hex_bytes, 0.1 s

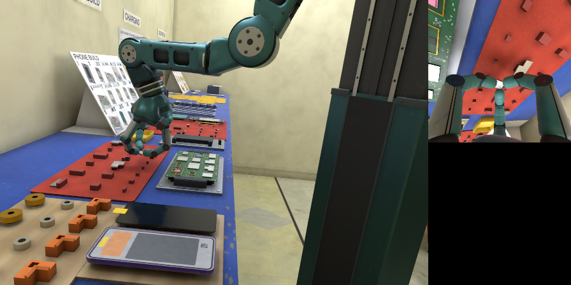R -166 228 701, -26 96 7, -96 -27 8, 14, tips 0 -15 137, 13 8 137, -14 8 137. Base. Camera 262, 2 25 97, 100 -9 0

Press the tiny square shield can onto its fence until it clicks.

8637947D5822830634FFF800800800800800800800800800800800800
